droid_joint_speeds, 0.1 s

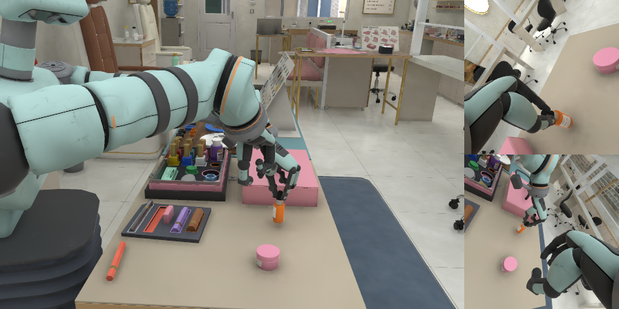R joints 95 102 -69 114 129 -66 12, 500 -299 192, 0 0 -100, 76 65 0, 11, tips 14 23 90, 15 56 92, 5 37 62. L joints 98 18 -64 67 83 -74 52, 607 -133 79, 0 0 -100, -76 64 0, 1, tips 12 -25 104, 14 -44 106, 5 -34 54. Torso joints 160. Base. Camera 331 -881 466, 20 91 -35, 98 -21 2

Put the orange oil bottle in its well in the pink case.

[0.00, 0.00, 0.00, 0.00, 0.00, 0.00, 0.01, 0.87, 0.000, 0.000, 0.000, 0.000, 0.000, 0.000, 0.000, 0.000, 0.000, 0.11, 0.35, 0.13, 0.41, 0.29, -0.32, 0.16, 0.99, 0.000, 0.000, 0.000, 0.000, 0.000, 0.000, 0.000, 0.000, 0.000, 0.000, 0.000, 0.000, 0.00]
